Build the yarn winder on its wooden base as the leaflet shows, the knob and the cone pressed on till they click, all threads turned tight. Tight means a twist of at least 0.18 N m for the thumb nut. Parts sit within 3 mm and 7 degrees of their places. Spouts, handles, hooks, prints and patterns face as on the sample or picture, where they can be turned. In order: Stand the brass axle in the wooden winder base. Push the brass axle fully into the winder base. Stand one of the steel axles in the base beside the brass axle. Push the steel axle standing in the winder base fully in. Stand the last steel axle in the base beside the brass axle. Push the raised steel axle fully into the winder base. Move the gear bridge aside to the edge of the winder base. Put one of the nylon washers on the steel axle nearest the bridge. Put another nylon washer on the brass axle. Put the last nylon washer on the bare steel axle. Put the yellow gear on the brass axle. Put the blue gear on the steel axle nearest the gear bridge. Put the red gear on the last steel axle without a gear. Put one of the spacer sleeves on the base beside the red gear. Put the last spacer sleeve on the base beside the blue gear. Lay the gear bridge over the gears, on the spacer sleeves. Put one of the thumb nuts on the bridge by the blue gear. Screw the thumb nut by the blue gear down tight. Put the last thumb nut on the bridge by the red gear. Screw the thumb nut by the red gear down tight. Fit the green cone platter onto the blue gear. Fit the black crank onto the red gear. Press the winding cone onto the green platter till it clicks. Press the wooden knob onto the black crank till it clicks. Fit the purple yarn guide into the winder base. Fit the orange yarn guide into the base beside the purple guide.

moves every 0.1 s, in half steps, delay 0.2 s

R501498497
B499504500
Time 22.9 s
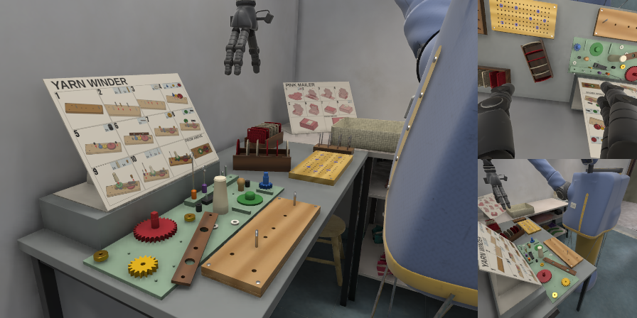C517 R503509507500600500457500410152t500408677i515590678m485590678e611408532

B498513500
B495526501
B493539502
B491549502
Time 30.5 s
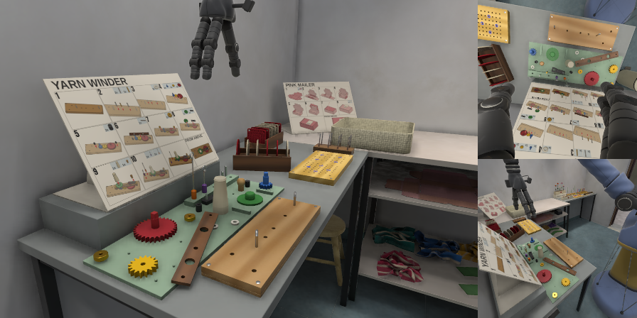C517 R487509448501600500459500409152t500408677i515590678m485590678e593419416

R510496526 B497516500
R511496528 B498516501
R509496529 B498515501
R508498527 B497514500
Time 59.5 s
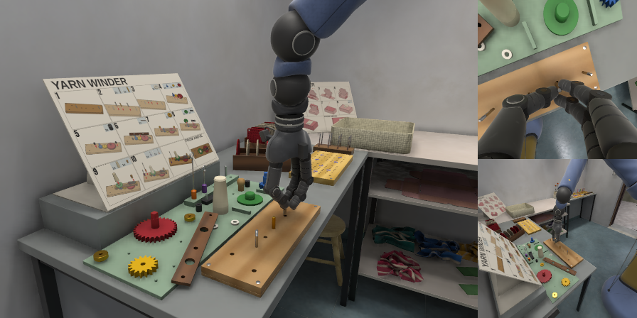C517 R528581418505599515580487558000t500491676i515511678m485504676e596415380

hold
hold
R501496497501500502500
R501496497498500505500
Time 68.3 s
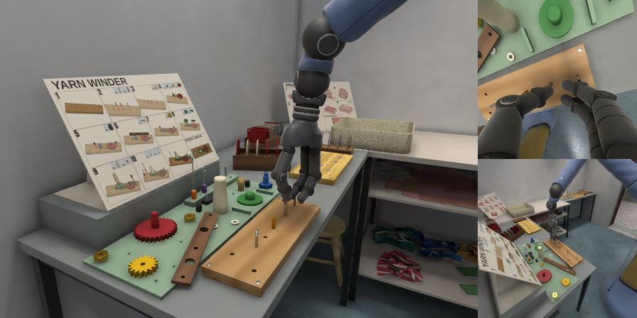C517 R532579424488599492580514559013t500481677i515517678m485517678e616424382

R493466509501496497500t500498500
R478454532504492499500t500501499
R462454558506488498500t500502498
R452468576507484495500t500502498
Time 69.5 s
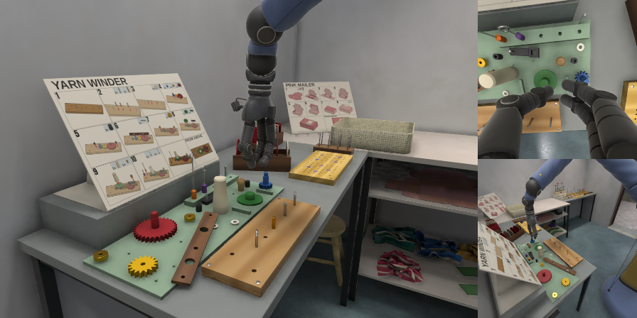C517 R509569459497600500560502580012t500482677i515517678m485517678e579421386

R446502588510480498500
R452518576509484501500
R465532559509488501500
R481536535507492502500
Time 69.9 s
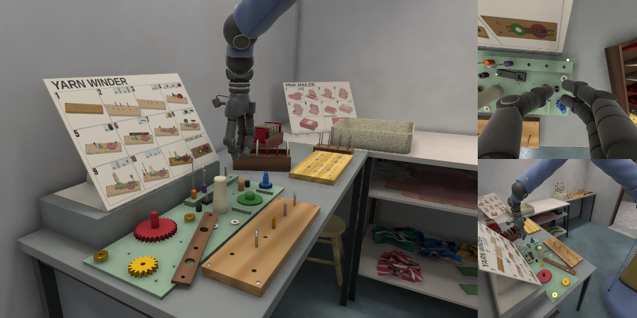C517 R496569478499600506546495589012t500482677i515517678m485517678e559427389

R493528516
R501514504
R502502499
hold
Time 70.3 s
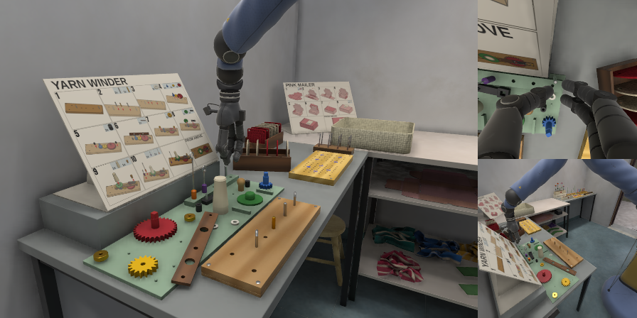C517 R491577487499600509540493591012t500482677i515517678m485517678e550435392

hold
R498510494502500499500
R495524491502498499500
R495528493
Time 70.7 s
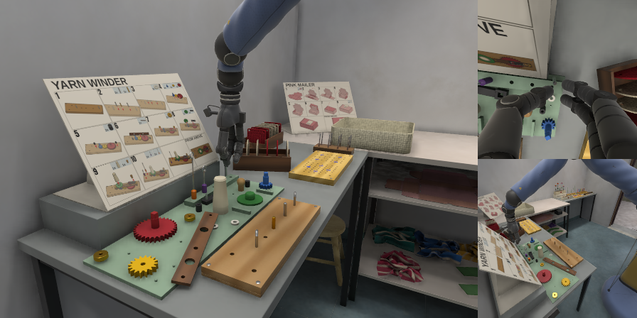C517 R491578488498600509540492591012t500482677i515517678m485517678e551436392

R498520494
R500508496
hold
hold
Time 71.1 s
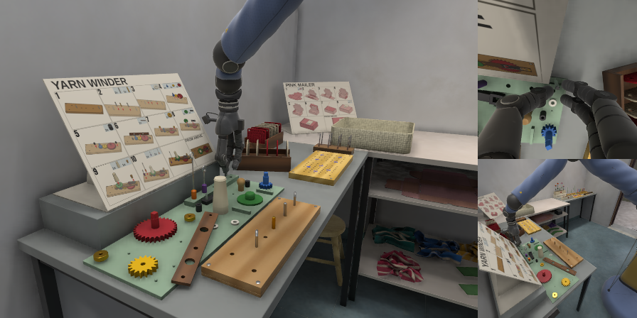C517 R490583487499600510540491591012t500482677i515517678m485517678e549439393

Rt500505500i500495500m500495500
hold
Rt500506500i500495500m500495500
Rt500506500i500495500m500495500
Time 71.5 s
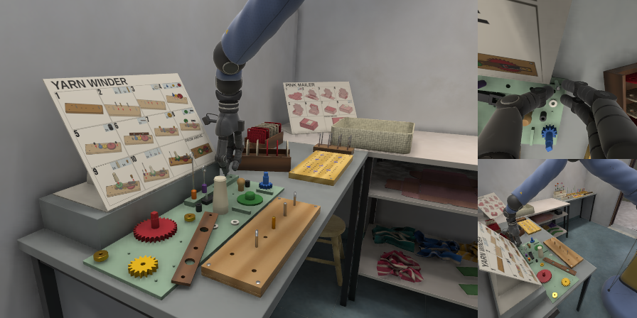C517 R490584487499599510540491591011t500483677i515516678m485516678e549439393

R501496497t500505500i500495500m500495500
Rt500502499i500498499m500499499
Rt500505497i500495497m500497498
Rt500510495i500491496m500495497
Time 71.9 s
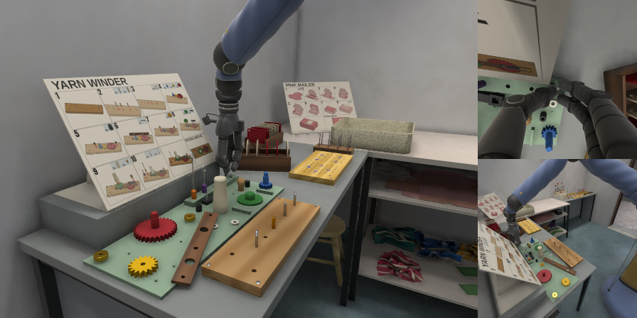C517 R490584487499599510540491591000t500489677i515512679m485509678e549439393

Rt500511495i500491496m500494497
Ri500490496m500495498
Ri500489496
hold
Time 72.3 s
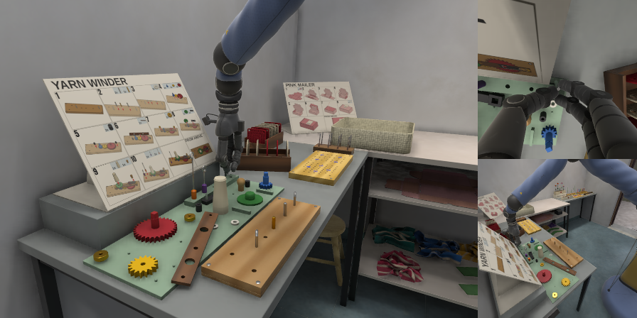C517 R490584487499599510540491591000t500491676i515511678m485505676e549439393

hold
R501484497
R501472497
R501458491500504500500
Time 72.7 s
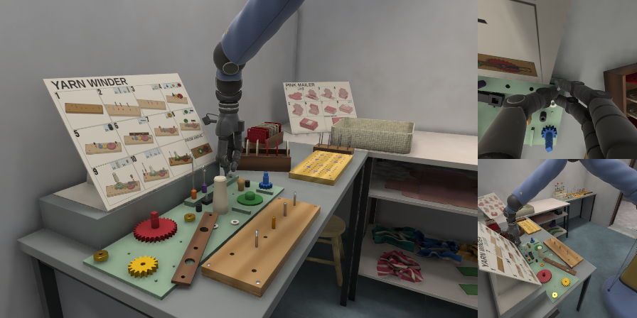C517 R490584487499599510540491591000t500491676i515511678m485504676e549439393

R505450479500508500500e509486495
R512448453500514500500e525470488
R520454424500520500500e538458483
R524468403499528498500e547460484
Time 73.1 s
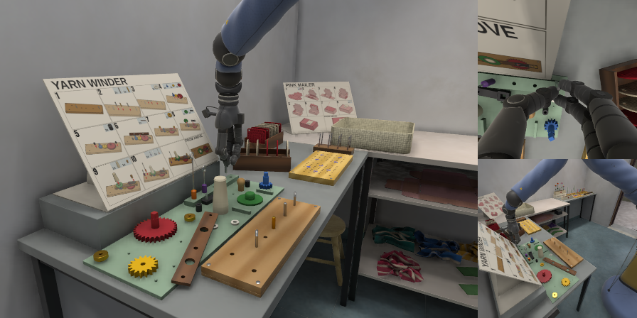C517 R490577485499599510542491590000t500491676i515511678m485504676e551434391

R526484391499532498500e549468487
R526496391497536499500
R524498392497538499500e561494502
R523498394497540499500e570510514
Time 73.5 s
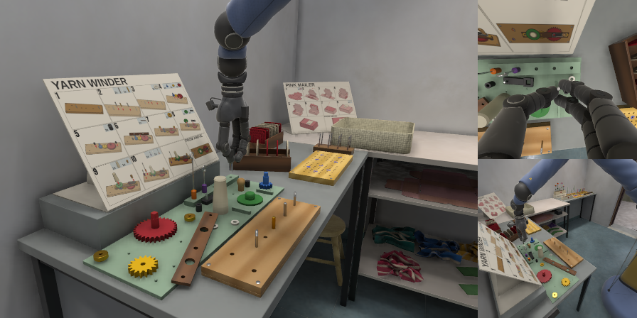C517 R495570467500599511558491581000t500491676i515511678m485504676e563423387

R524496396499540498500e560510511
R523496399499540498500e544502502
R521496400497538499500
R523496399497540499500
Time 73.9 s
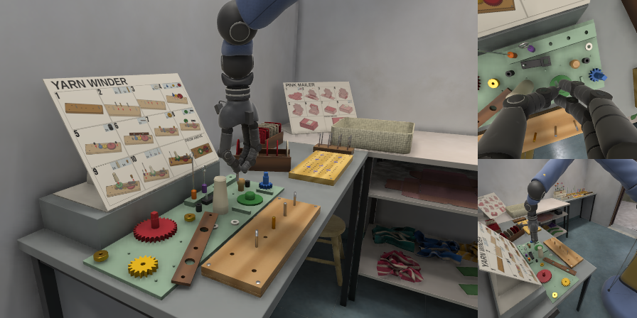C517 R500570445503599510579491561000t500491676i515511678m485504676e578421386

R524496396497540499500
R526498396499540498500
R526498391499538498500i500488495m500497499
R526502391498534501500
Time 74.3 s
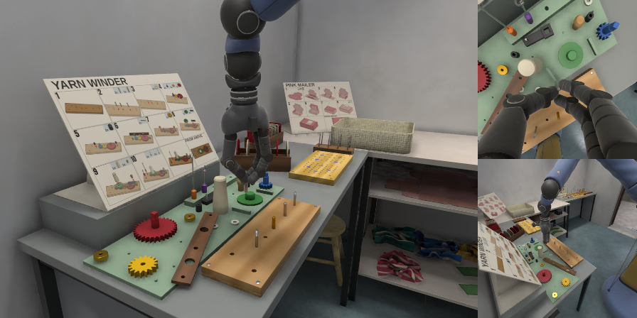C517 R505570424506599509593491536000t500491676i515511678m485504676e587420385

R525510394497532499500
R521526410497526499500
R514538432497520499500
R510542460497512499500
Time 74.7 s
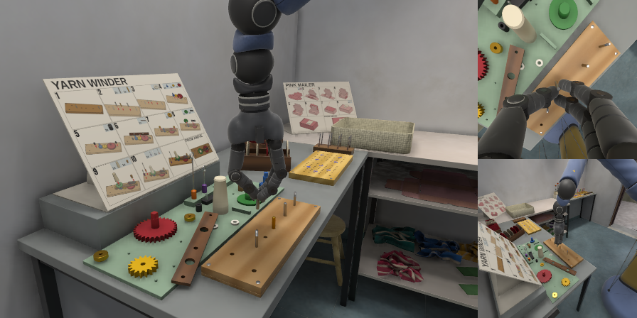C517 R510571402508599508599492511000t500491676i515511678m485504676e593420384

R506532483500506500500
R502516495
hold
hold
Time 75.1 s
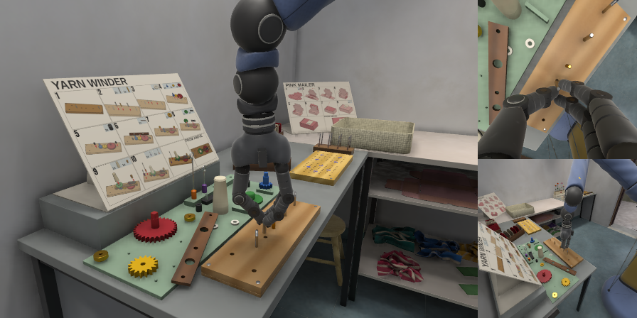C517 R513579393509599506600491501000t500491676i515511678m485504676e591424388

hold
hold
hold
hold
R499498498
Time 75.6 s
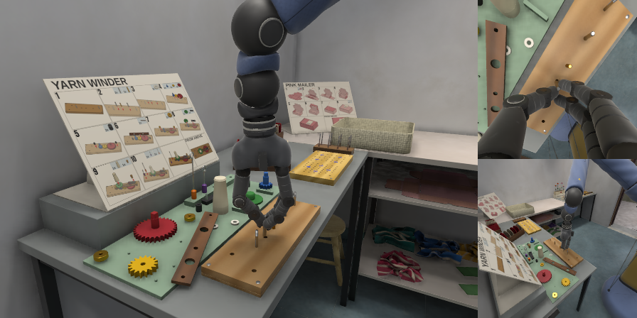C517 R513580393509599506600491501000t500491676i515511678m485504676e591425388

hold
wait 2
R502496499502500499500
R504498500505500496500
R506500498505500496500
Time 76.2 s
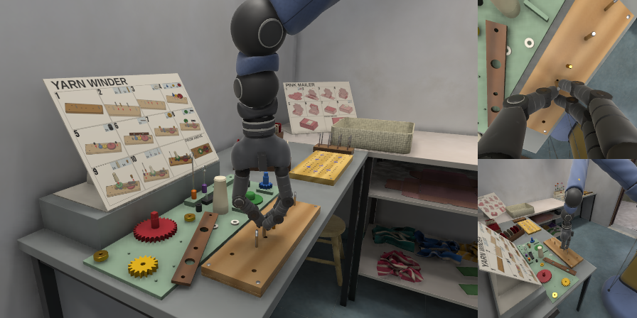C517 R512580393509599506600491501000t500491676i515511678m485504676e591425388

Rt500508497i500487495
hold
hold
R501496497t500507497i500489495m500498499
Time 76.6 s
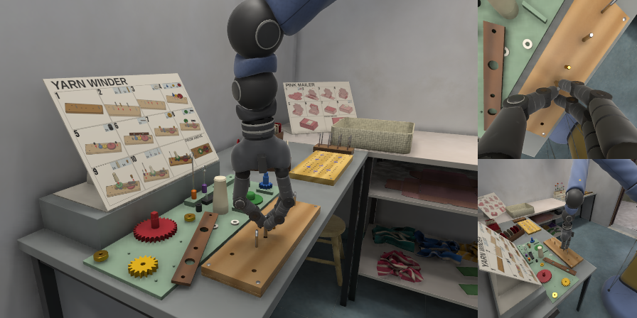C517 R513580393511599509599489501000t500491676i515511678m485504676e588424388

Rt500503499i500493497m500502501
R501498497
R503500497501500502500
hold
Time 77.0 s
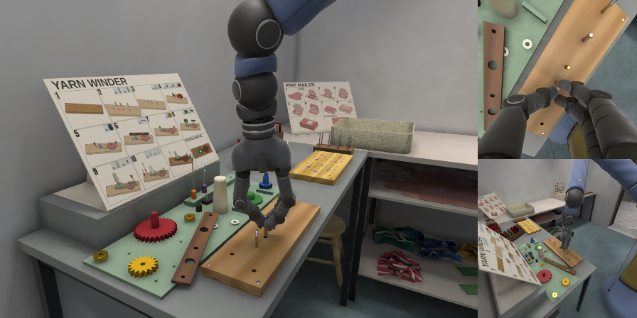C517 R513580393511599509599489501000t500490677i515511678m485505676e588424388

R501500497501500502500
hold
R501502497
Rt500505498i500492497m500499500
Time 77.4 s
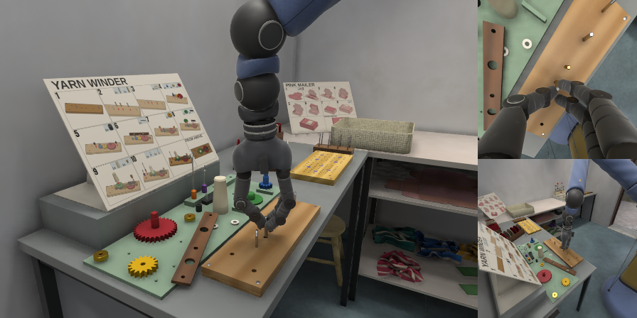C517 R513581393509599509600490500000t500490677i515510678m485506676e590424388

R501496497t500506497i500491496m500498499
Rt500507497m500497499
hold
hold
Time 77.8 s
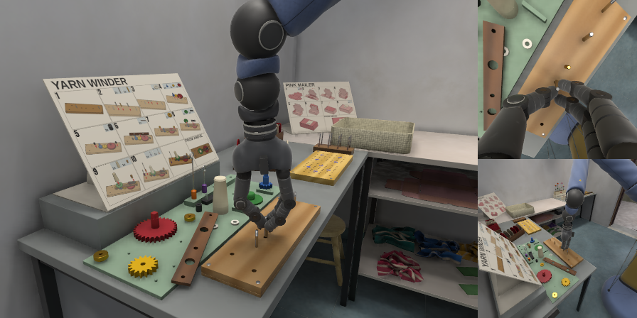C517 R513581393509599509600490500000t500490677i515510678m485505676e590424388

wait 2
Rt500506498i500492497m500500499
Rt500503499i500493498m500502501
R501494497
R499494498i500493497
hold
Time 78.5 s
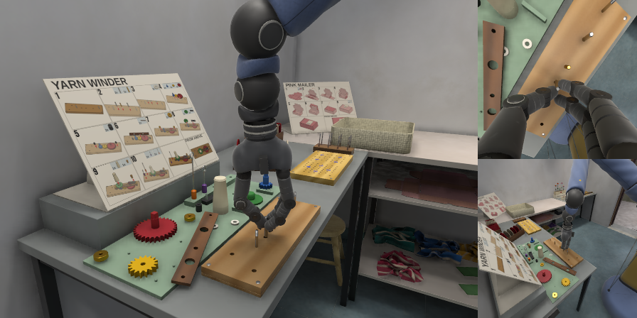C517 R513581393509599509600490500000t500490677i515511678m485505676e590424388

hold
R500498496
R500500496
R501500497
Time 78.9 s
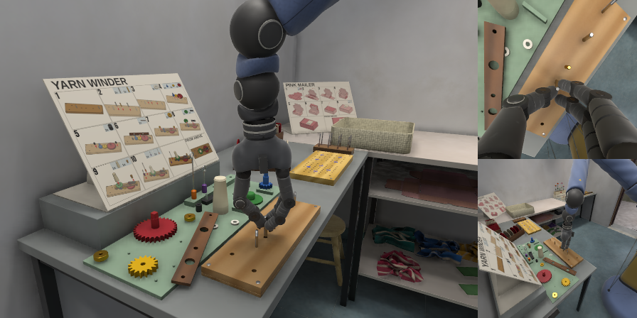C517 R513580393509599509600490500000t500489677i515510678m485506677e590424388

R501500497
R501502497
Rt500505498m500499499
R502502499
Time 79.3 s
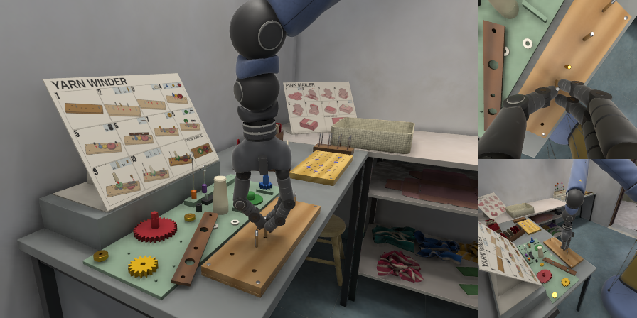C517 R513581393509599509600490500000t500489677i515510678m485506677e589424388

R501496497t500507497i500492497m500498499
R501496497m500498499
hold
hold
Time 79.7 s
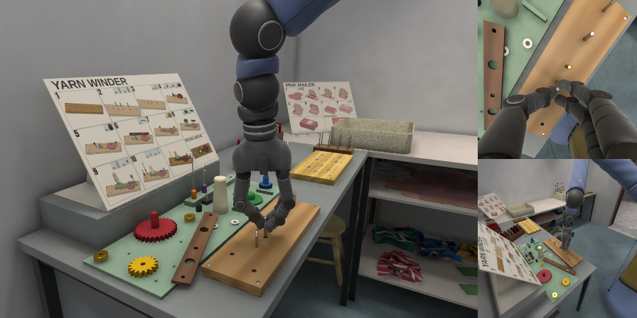C517 R513581393509599509600490500000t500490677i515510678m485505676e589424388

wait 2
Rt500503499i500494498m500501501
R501494497
hold
Rt500504498
